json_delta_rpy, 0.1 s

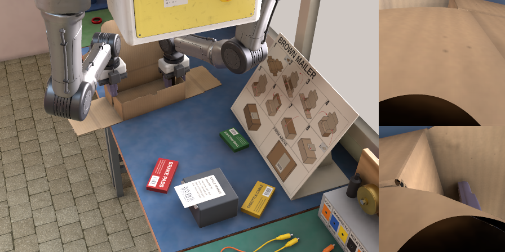R 401 -109 878, 0 0 -100, 16 -99 0, 40. L 363 118 936, 0 0 -100, 16 -99 0, 0. Base. Camera -941 334 1916, 71 -26 -66, -35 -94 0

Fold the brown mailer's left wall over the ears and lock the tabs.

{"right": {"position": {"x": -0.5, "y": 0.9, "z": -0.5}, "rotation": {"roll": 0.0, "pitch": -0.2, "yaw": 0.0}, "grip": 0.00}}
